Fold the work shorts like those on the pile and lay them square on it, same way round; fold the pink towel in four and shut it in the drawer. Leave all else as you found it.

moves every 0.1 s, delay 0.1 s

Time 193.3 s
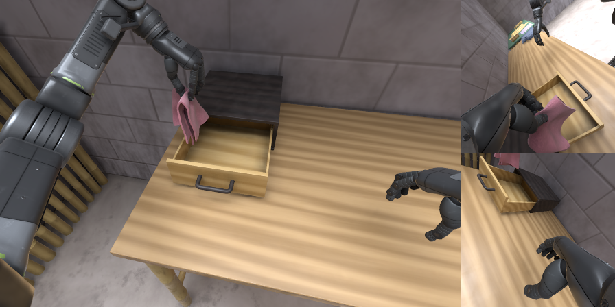C547 R584599301500600500472500596072t515503624i521590625m504591625r488591622l473591609e634557213 L471576372500600500402500521000t521465625i521448626m505452625r488453622l472451609e418563320 E511543

L473507505
L472508505
L471509506
L471511506
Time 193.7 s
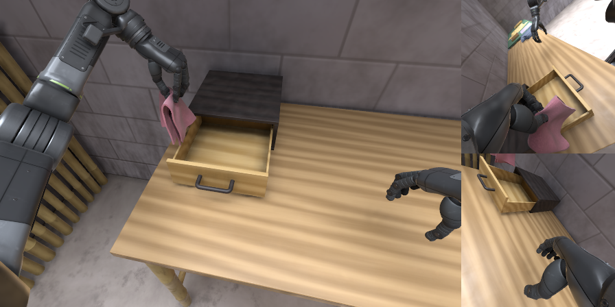C547 R584599301500600500472500596072t515503624i521590625m504591625r488591622l473591609e634557213 L461579375501600500402501521000t521465625i521448626m505452625r488453622l472451609e414563318 E511543

L473513505
L477515504
L483518503500501501500
L487520502
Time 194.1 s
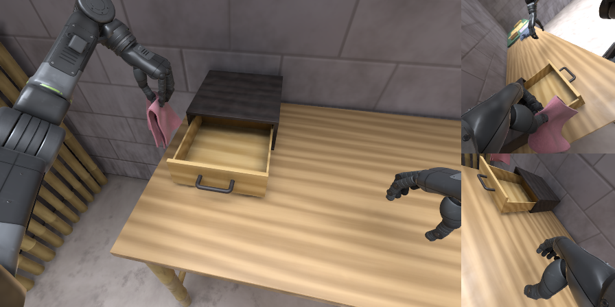C547 R584599301500600500472500596072t515503624i521590625m504591625r488591622l473591609e634557213 L451585377501600500402501521000t521465625i521448626m505452625r488453622l472451609e411565317 E511543

L492522501
L494523500
L498521499
L501517499501500501500
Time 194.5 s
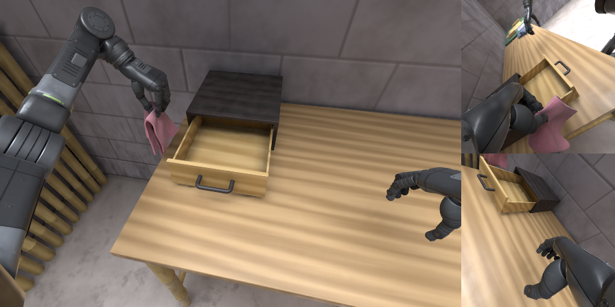C547 R584599301500600500472500596072t515503624i521590625m504591625r488591622l473591609e634557213 L447595378500600500402500521000t521465625i521448626m505452625r488453622l472451609e410569316 E511543

L504515498
L507513497501500502500
L512510496
L517506496501500502500e501503500
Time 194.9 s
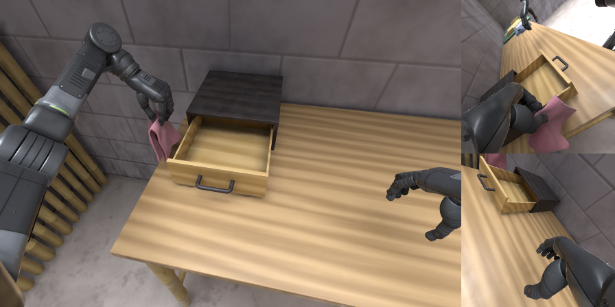C547 R584599301500600500472500596072t515503624i521590625m504591625r488591622l473591609e634557213 L449601377498600501402498521000t521465625i521448626m505452625r488453622l472451609e410573315 E511543

L520505495501500503500
L521504495501500504500
L521506495501500504500
L521506495501500504500
